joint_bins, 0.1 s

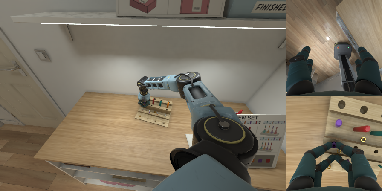R joints 75 59 -102 62 -92 60 -31, 525 -497 63, 8 -11 -99, -80 -60 0, 5, tips 19 -11 131, 19 10 132, -19 7 130, -19 -4 131. L joints 116 43 -101 87 -71 99 -46, 509 213 387, 0 0 -100, 0 -100 0, 112, tips 19 66 131, 19 -66 131, -19 -66 131, -19 66 131. Torso joints 773. Base. Head -46 41. Camera 113 -61 681, 52 -54 -66, -72 -70 0

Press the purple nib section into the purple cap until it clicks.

133 132 129 133 127 133 129 0 128 128 128 128 128 128 128 128 128 128 128 128 128 128 128 128 128 128 128 255 128 128 128 128 128 128 128 128 128 128 128 128 128 128 128 128 128 128
